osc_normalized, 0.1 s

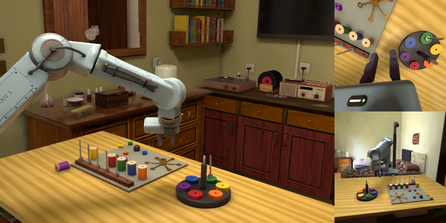R 713 -84 156, 36 28 -89, 64 -77 2, 28. Base. Camera -86 -806 527, 71 66 -25, 68 -73 1

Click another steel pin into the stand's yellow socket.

[-0.085, 0.120, -0.024, 0.008, -0.009, 0.004, 0.22, 0.000, 0.000, 0.000]
